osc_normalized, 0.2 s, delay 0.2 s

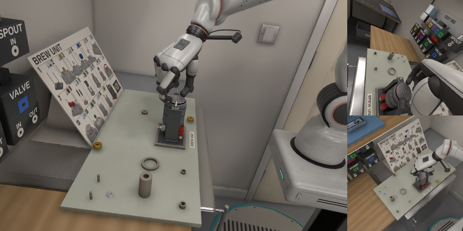R 554 48 1005, 0 0 -100, 56 83 0, 26, tips 23 33 155, 23 100 157, 9 63 94, -14 58 84, -31 58 76. Base. Camera 497 716 1342, 7 -86 -51, -98 -15 12

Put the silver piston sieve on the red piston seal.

[0.000, 0.000, 0.000, 0.000, 0.000, 0.000, 0.58, 0.000, -0.020, -0.001, 0.000, 0.019, -0.001, 0.000, 0.000, 0.000, 0.000, 0.000, 0.000, 0.000, 0.000, 0.000, 0.000, 0.000, 0.000]
